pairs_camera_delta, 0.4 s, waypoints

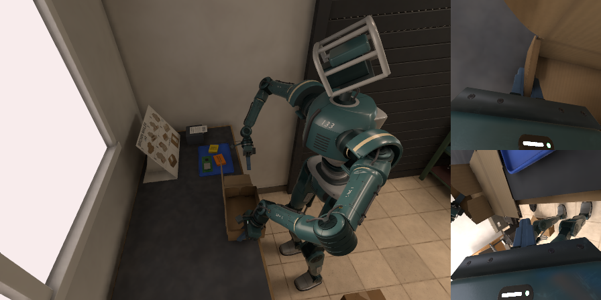R 134 102 1308, 7 99 -10, 1 10 100, 0. L 62 370 982, -46 71 54, -6 -63 77, 9. Base. Camera 944, -6 -77 -64

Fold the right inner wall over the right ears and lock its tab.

R: position x=-3 y=+19 z=+9 rotation rx=+0.1 ry=-0.1 rz=-0.7 grip=+4 | L: position x=+1 y=+4 z=+0 rotation rx=-0.4 ry=+0.0 rz=+0.5 grip=-9 | base forward=+0 left=+0 turn_left=+0.0
